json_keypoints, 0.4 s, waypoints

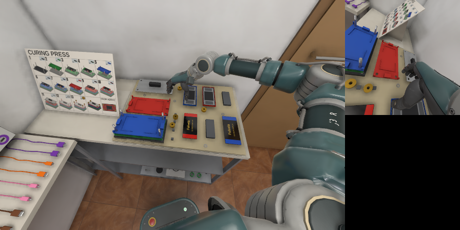R 574 -190 100, -3 5 -100, 74 67 1, 82, tips 15 -2 124, 21 96 125, 4 96 125, -12 97 122, -27 93 108. Base. Head -17 53. Camera 124 -26 576, 57 -17 -80, -29 -96 0
{"arm": {"points": [578.6, -195.9, 219.9, 536.6, -224.7, 99.8, 612.3, -155.9, 100.4], "thumb": [15.1, -1.7, 124.2], "index": [21.0, 95.7, 125.4], "middle": [3.8, 95.6, 125.1], "ring": [-12.4, 96.7, 121.7], "little": [-27.3, 93.5, 107.6]}, "base": [0.0, 0.0, 0.000], "head": [-0.299, 0.931]}

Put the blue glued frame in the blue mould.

{"arm": {"points": [617.7, -281.3, 190.8, 589.4, -323.4, 70.5, 632.4, -229.8, 71.7], "thumb": [15.1, -2.2, 124.1], "index": [21.0, 96.0, 125.4], "middle": [3.5, 95.7, 125.1], "ring": [-12.4, 96.5, 121.8], "little": [-28.2, 96.8, 105.8]}, "head": [-0.297, 0.931]}
